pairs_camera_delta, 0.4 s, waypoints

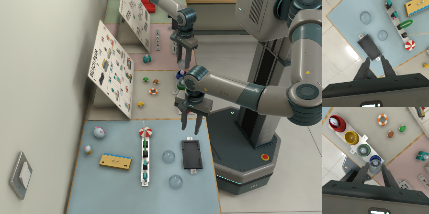R 111 -217 1558, -1 69 72, -63 -56 54, 48. L 116 84 1219, -1 69 72, -90 -32 30, 42. Base. Camera 1061, 1 -69 -72

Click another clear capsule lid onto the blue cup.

R: position x=+0 y=+30 z=+31 rotation rx=-0.3 ry=+0.0 rz=+0.1 grip=-5 | L: position x=+0 y=+0 z=+0
